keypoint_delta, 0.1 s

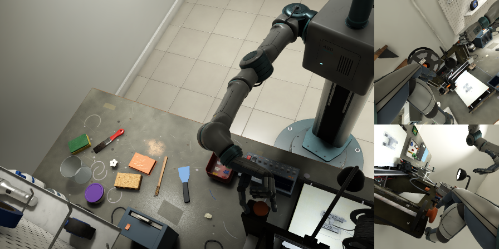R 15 838 219, 0 26 -97, 100 -5 -1, 31, tips 15 12 122, 15 80 123, 6 36 87, -9 31 78, -18 32 71. L 367 697 343, 0 100 0, 54 0 84, 93, tips 15 10 122, 21 -103 119, 4 -105 123, -13 -106 119, -28 -102 98. Camera 2063, -18 85 49, 98 21 0

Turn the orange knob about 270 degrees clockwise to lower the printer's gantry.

R501501499503501500494501500t500505500i500502500m500500500r500500500l500500500 L500500500
